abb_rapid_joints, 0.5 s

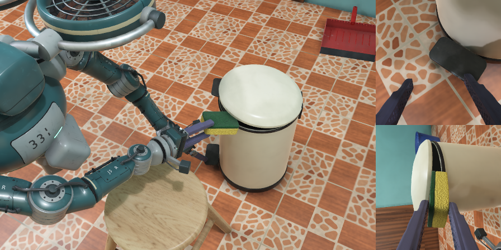R joints 61 -21 -103 52 -14 -8 -2, 340 312 386, 32 89 -32, -16 -28 -95, 31. L joints 6 36 -47 47 3 -37 -75, 222 439 57, 19 45 -87, 87 -49 -6, 80. Torso joints 25. Camera 664 -245 1183, -36 53 -77, 87 49 -7
T_ROB_R: MoveAbsJ [60.6,-20.6,-102.8,52.0,-13.7,-8.3,-1.7], vmax, fine, tool0;
T_ROB_R: g_MoveTo 31.0;
T_ROB_L: MoveAbsJ [6.1,35.7,-46.8,47.4,2.9,-37.1,-75.4], vmax, fine, tool0;
T_ROB_L: g_MoveTo 79.8;
Set_torso [24.7];

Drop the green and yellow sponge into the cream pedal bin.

T_ROB_R: MoveAbsJ [61.5,-18.9,-103.3,55.1,-13.1,-9.6,-1.5], vmax, fine, tool0;
T_ROB_R: g_MoveTo 33.8;
T_ROB_L: MoveAbsJ [6.8,35.0,-47.1,45.9,3.2,-37.1,-76.0], vmax, fine, tool0;
T_ROB_L: g_MoveTo 80.0;
